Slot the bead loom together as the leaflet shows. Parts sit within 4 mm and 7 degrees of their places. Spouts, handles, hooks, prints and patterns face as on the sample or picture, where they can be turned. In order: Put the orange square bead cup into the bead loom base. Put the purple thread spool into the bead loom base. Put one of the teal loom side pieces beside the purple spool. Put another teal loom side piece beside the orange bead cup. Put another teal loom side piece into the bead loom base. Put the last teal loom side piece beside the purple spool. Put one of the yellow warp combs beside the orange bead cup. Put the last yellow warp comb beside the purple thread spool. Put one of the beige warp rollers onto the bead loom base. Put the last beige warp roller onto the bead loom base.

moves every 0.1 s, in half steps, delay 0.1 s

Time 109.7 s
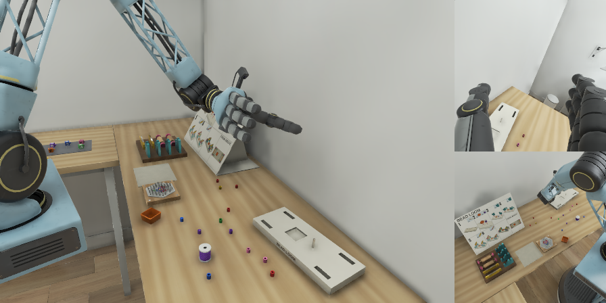C523 R524549405567509427431471433152t500408676i530590678m500590678r470590678e408452434

hold
B496500500
B484500500
B469500500
B454500500
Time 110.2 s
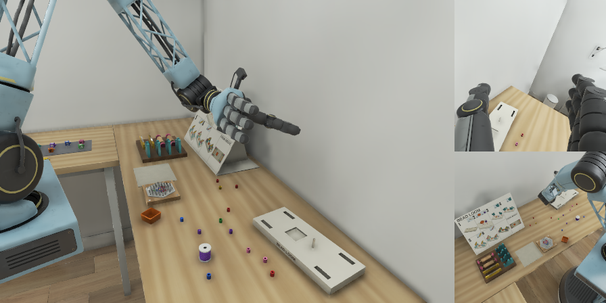C523 R520549402567509426431471434152t500408676i530590678m500590678r470590678e403452431

B444500499
B439500499
B440500499
B445500500
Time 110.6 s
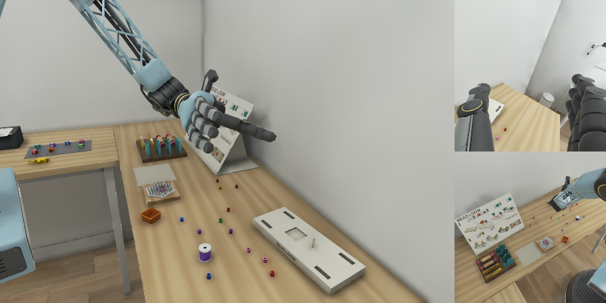C523 R501548387567509426431471433152t500408676i530590678m500590678r470590678e385452417

B455500500
B469500500
B485500500
hold
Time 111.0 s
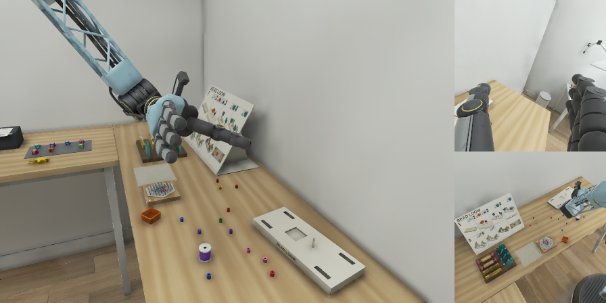C523 R490548379567509427431471433152t500408676i530590678m500590678r470590678e374452408

hold
hold
hold
Ri500502499r500502499
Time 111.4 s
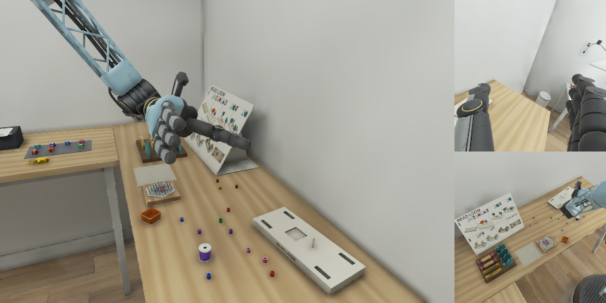C523 R490548379567509427431471433152t500408676i530590678m500590678r470590678e374452408

Ri500510495r500510495
Ri500520490r500520490
Ri500523487r500523487
Ri500524484r500524484
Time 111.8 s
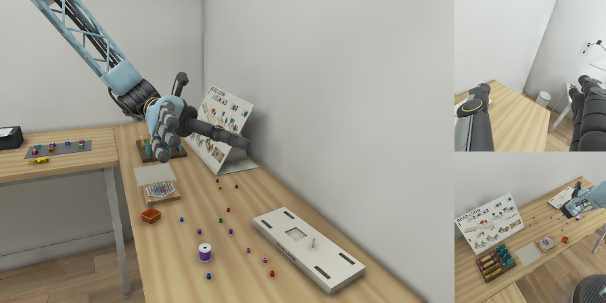C523 R490549379567509426431471433152t500408676i530605671m500590678r470605671e374452408

hold
Ri500509493r500509493
hold
hold
R487512513508500505500t500503500m500497500
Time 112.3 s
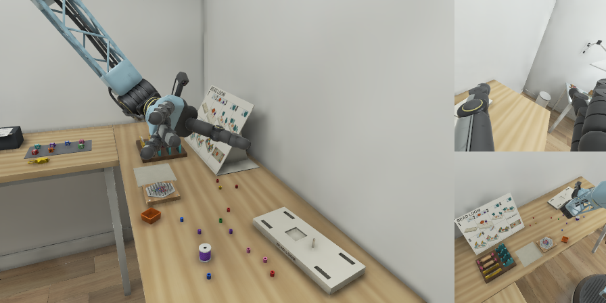C523 R490549379567509426431471433152t500407676i530623658m500590678r470623658e374452408

R474528528517500513500t500507500m500494500
R458544546526498522500t500509500m500491500
R449558555532498527500t500510500m500490500
R441566561537500531500t500510499m500490499
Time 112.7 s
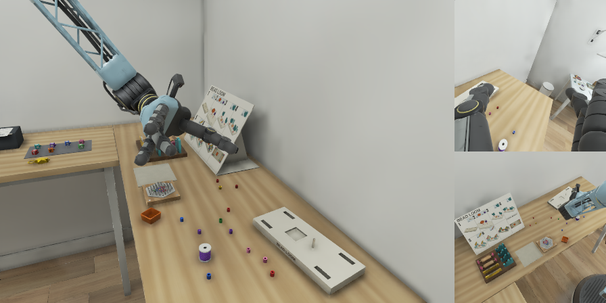C523 R483557387565529430435474428139t500417676i530623659m500580679r470623659e371448402

R437570566541500533500t500508499m500490499
R438572568541500535500t500507500m500490500
R435574566543500534500t500506500m500490500
R438574568543500534500t500507500m500489500
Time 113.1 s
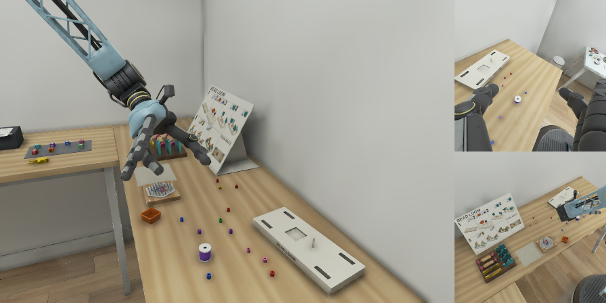C523 R471571399557556440440479423120t500425676i530623659m500569678r470623659e370446396

R437574566543500534500t500507500m500489500
R437574566541500535500t500508499m500489500
R437576566541500535500t500508499m500489500
R439576566541498535500t500509500m500489500
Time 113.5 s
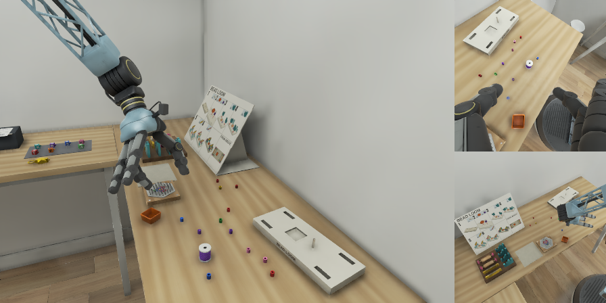C523 R458586413542581459443488419097t500434676i530623659m500555678r470623659e371444391

R443574561539498533500t500509500m500489500
R456564548532500527500t500509500m500495500e524506502
R469552533526500522500t500509500m500495500e526506504
R476544524522500518500t500509500m500495500e532506497
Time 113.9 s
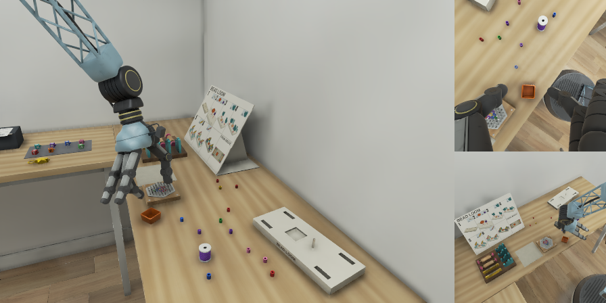C523 R447601425525595480445497417077t500444676i530623659m500545678r470623659e375444391

R483540516517500513500t500510500e540506495
R491540509509500507500t500511500e540510501
R496530504t500505500i500501499m500491499r500501499e532510503
R498516502t500501500i500502498m500499500r500502498e516506503
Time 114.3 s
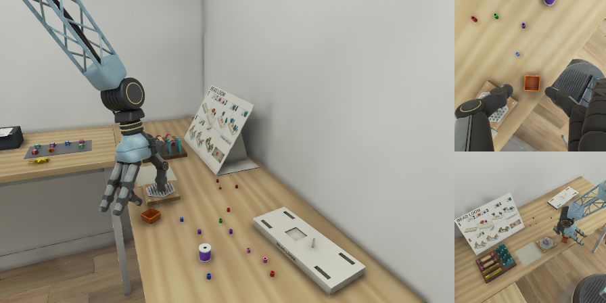C523 R444610428518598488445500417059t500455676i530623659m500538678r470623659e383447392

R500504500t500502500i500502498m500502500r500502498e504500500
Rt500503500i500503497r500503497
Rm500502500
R500502498
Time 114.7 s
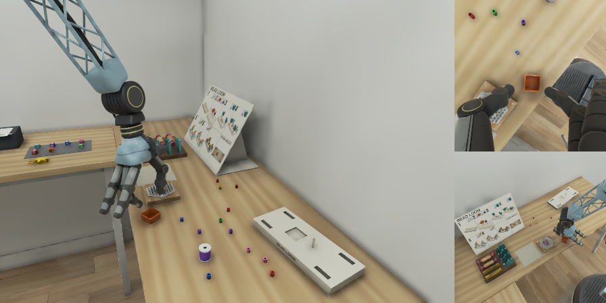C523 R444610428518598488445500417059t500457676i530622659m500540678r470622659e384447392

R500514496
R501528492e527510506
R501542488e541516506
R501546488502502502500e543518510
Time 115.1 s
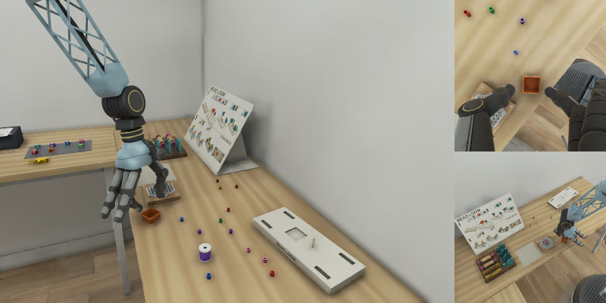C523 R444615427518598488445500417058t500458676i530622659m500540678r470622659e388449393

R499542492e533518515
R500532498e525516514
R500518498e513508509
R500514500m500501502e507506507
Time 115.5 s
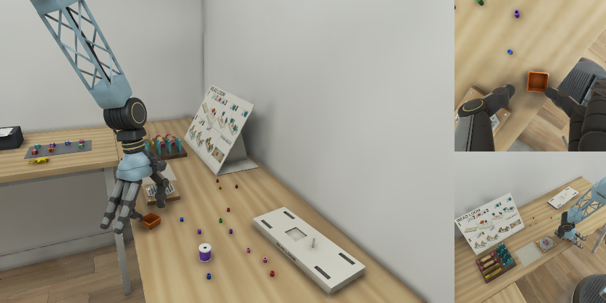C523 R444621426516598488444499417057t500458676i530622659m500538676r470622659e393451395

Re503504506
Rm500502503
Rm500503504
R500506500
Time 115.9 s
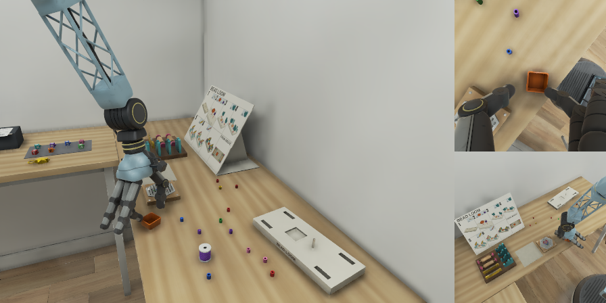C523 R444621426516598488444499417057t500458676i530622659m500538676r470622659e393451395

R500496500502500500500
R502490496m500501503e504492480
R505486488502502500500e506490471
R506488477502506498500m500498500e505490469
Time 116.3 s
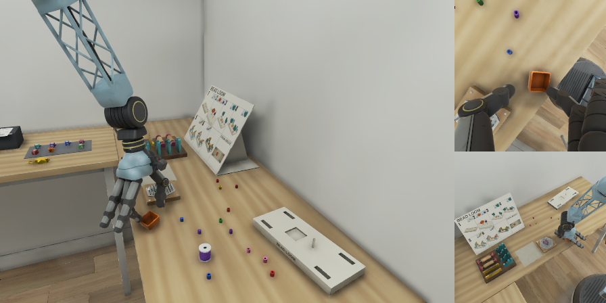C523 R444619425516598488444498417061t500458676i530622659m500542680r470622659e394450392

R508494473502508498500m500498498e508492471
R506502475502506498500e510496481
R505510484
R501518494
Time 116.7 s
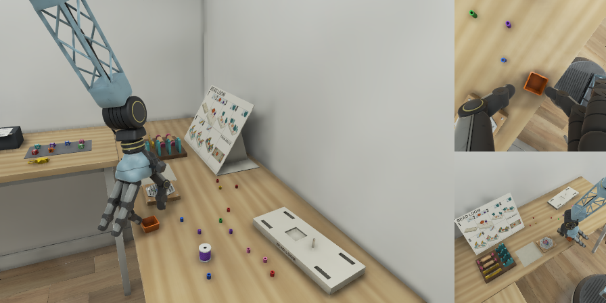C523 R445619420516598488441500419059t500458676i530622659m500540679r470622659e395449388

R500520498
R500516498
hold
hold
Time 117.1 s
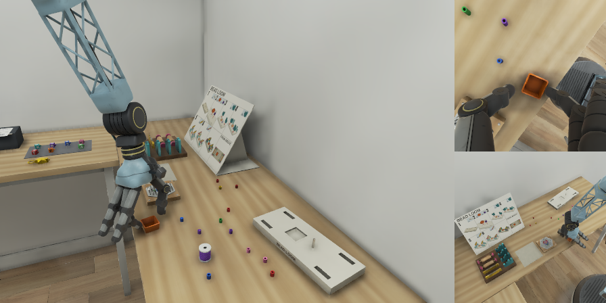C523 R445622420516598488441500420059t500458676i530622659m500540678r470622659e397451390

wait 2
R500500498500508500500
R502500496500514500500e508502495
R501500494500524500500
R501500490500530500500e511502493
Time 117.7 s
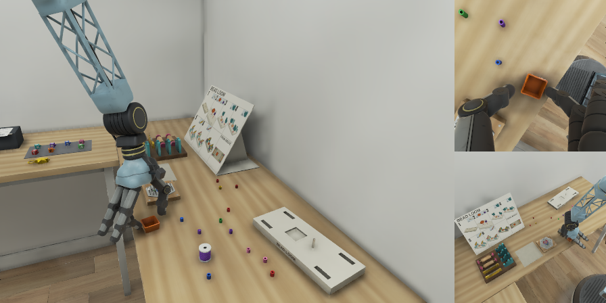C523 R445622419516598487437500422059t500458676i530622659m500540678r470622659e398451390

R501500490500534500500e513502491
R501500490500532500500e517504488
R501500492498526500500e512504495
R501500494498518500500
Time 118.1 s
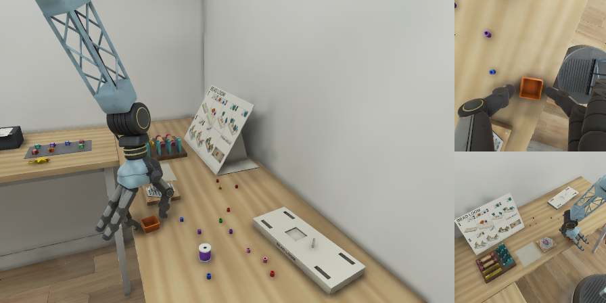C523 R445622417512598484420500440059t500458676i530622659m500540678r470622659e401452388

R502500496500510500500
hold
hold
hold
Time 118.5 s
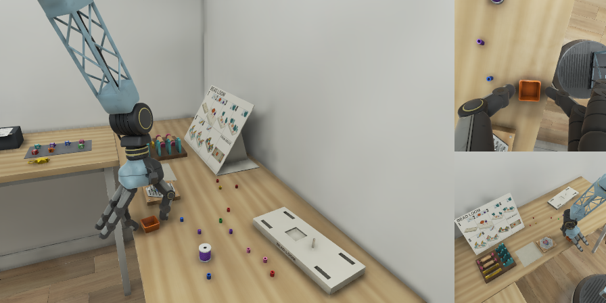C523 R446622416511598483416500445059t500458676i530622659m500540678r470622659e401452388

R500502500t500502500i500502498m500498500r500502498
R498504500t500505500m500495500
Rt500505500m500495500
Rt500505500i500503497m500494500r500503497
Rt500505500m500494500
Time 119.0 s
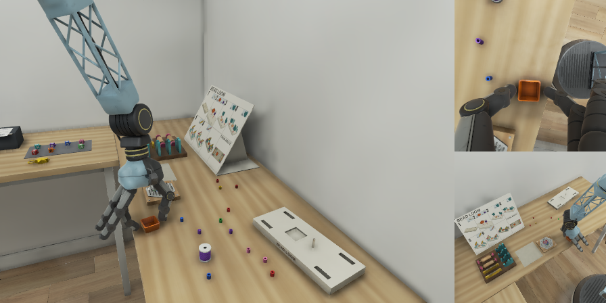C523 R445623417511598483416500445051t500462676i530621660m500536678r470621660e401452389

Rt500505500m500494500
Rt500506500m500494500
R502498500t500506500m500494500
R504486500t500503499m500495498
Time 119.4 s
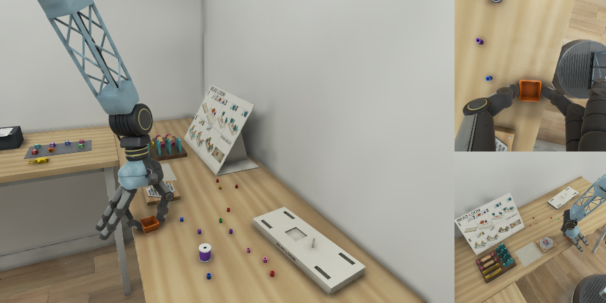C523 R445623417511598483416500445041t500466676i530621661m500531679r470621661e401452389

R510472499t500506498i500501499m500489496r500501499
R538462495t500510497i500496503m500483494r500496503
R570464492500502500500t500511497i500493505r500493505
R603472487t500511497i500493505m500483495r500493505
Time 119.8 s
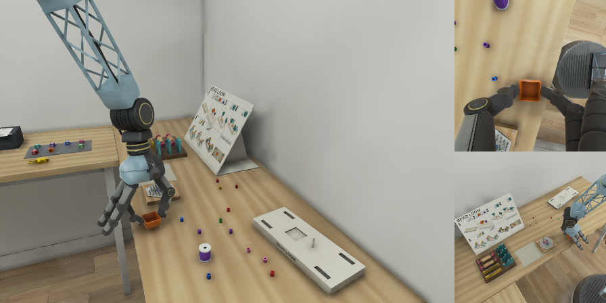C523 R450617416512598483416500445038t500467676i530616665m500529678r470616665e401450384

R619480486i500496503r500496503
R629486485
R631490485i500501499r500501499
R629490485
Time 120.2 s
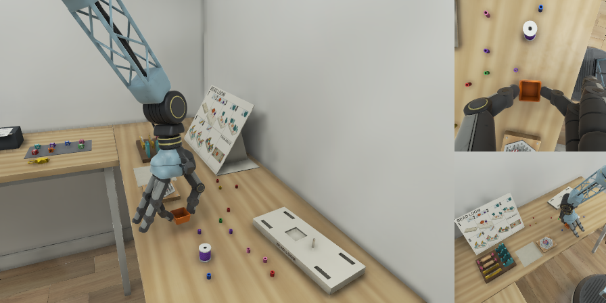C523 R474613413511598482416499446038t500467676i530608670m500529678r470608670e413455380

R629488485500502498500e556532495
R629488487
R629488487
R629490485
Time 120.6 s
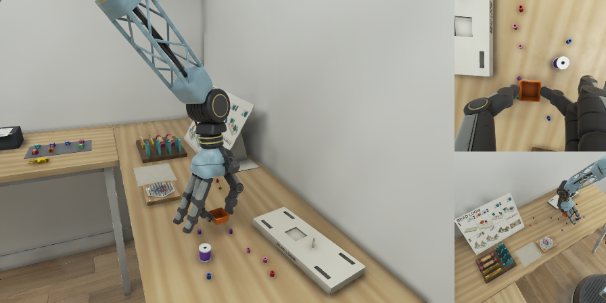C523 R497611411510598482415499447038t500467676i530604673m500529678r470604673e422461379

R629488485
R627490487500500496500
R627490487
R619498488e568562478
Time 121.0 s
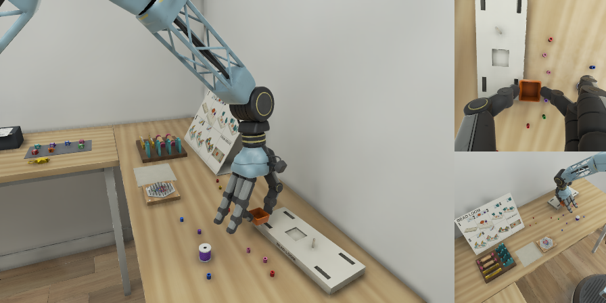C523 R524608408510598482415499447038t500467676i530603673m500529678r470603673e435471376

R605508487e573568460
R571522490e558558457
R536530497502502496500e537540467
R510520503
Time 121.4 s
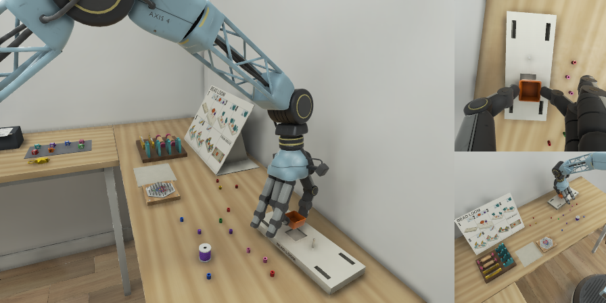C523 R545610405510598482415499447038t500467676i530603673m500529678r470603673e449484370

R500508502
hold
hold
R500500500
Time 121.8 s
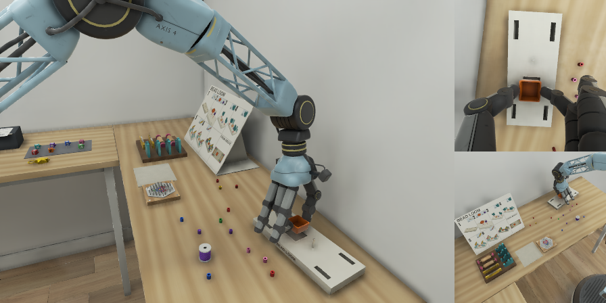C523 R546613405512598482415501448038t500467676i530603673m500529678r470603673e451486368

R500506498
R498514496e509506489
R497522494e511510483
R498520496e510510481
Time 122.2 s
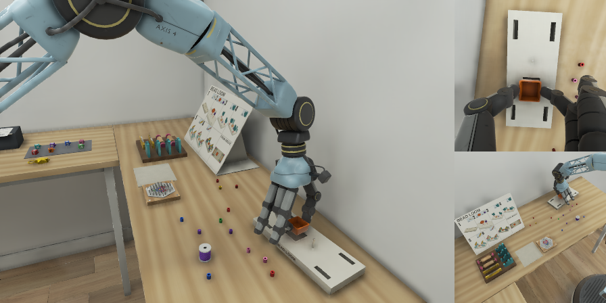C523 R546614405512598482415501447038t500467676i530603673m500529678r470603673e452486367

R500516498e509510487
R500512500
R500510500
hold
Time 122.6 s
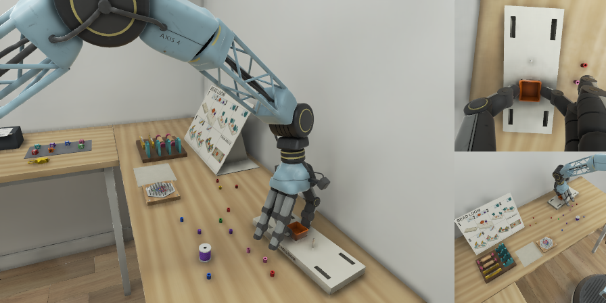C523 R546617404512598482415501447038t500467676i530603673m500529678r470603673e454489365

R500502500
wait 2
R500500500t500506498i500502499m500492498r500502499
Rt500499500i500501500m500499500r500501500
Rm500501500
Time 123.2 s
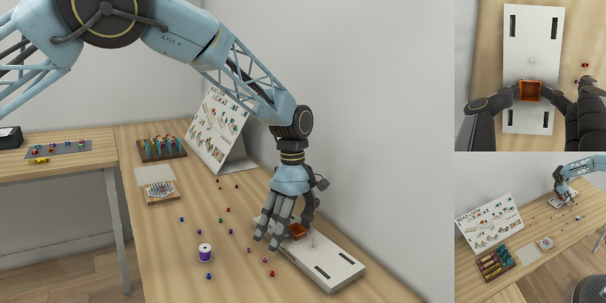C523 R546618404512598482415501447038t500467676i530603673m500529678r470603673e454489365

hold
Rt500499500i500499501m500501500r500499501
Ri500501499m500501500r500501499
Rt500495500i500503498m500505500r500503498
R500496500t500491500i500512492m500509500r500512492
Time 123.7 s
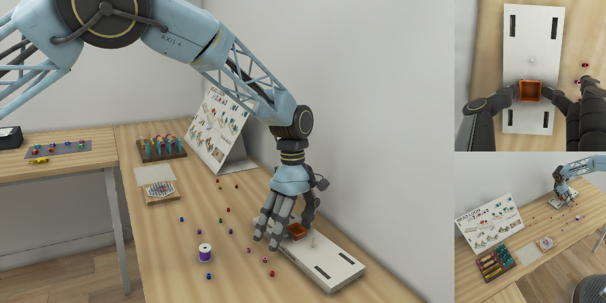C523 R546618404512598482415501447043t500465676i530603673m500532678r470603673e454489365

R496482498t500493500i500514490m500507500r500514490
R490466497500498500500t500496500i500511492r500511492
R459458488502482500500
R424464479502466500500i500505496m500501500r500505496
